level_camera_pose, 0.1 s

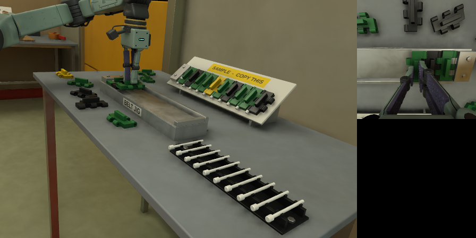R -123 191 871, 0 100 0, -59 0 81, 9. Base. Camera 269, 4 34 94, 99 -11 0
R469548468500600500441500581009 B500500500

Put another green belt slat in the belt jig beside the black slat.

R469549468500600500441500581006
